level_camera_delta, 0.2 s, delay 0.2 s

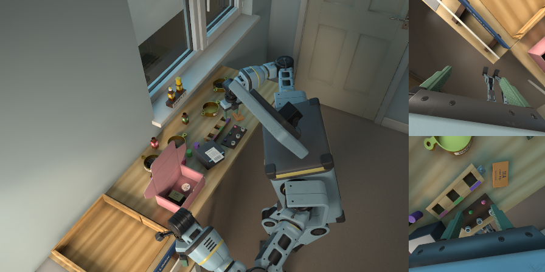R 71 1389 1395, -1 100 4, 85 -2 52, 63. L -137 1247 552, 0 100 0, 6 0 100, 110. Base. Camera 2362, -4 75 67, 100 6 0

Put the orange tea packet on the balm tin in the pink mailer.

R549507573496510500500 L500500500 B500500500
